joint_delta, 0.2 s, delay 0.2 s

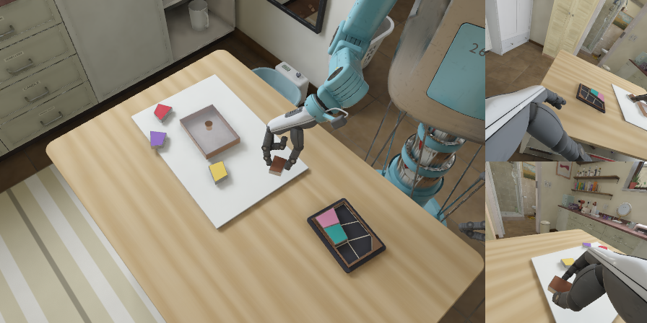R joints -10 14 -4 133 -25 -89 94, 387 -336 918, 49 9 -87, 19 -98 0, 15, tips 15 24 124, 15 65 126, 7 44 64. L joints -1 45 -31 132 47 -46 73, 308 70 939, -21 -85 -49, -93 2 36, 96, tips 15 12 123, 21 -106 124, 4 -106 125. Torso joints 373. Base. Camera 879 -169 1667, -50 -26 -82, -46 89 0

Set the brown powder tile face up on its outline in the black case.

R528535434484574566432485t501509498i501491498m500500501 L500500501502499498501500 T499 B500500500
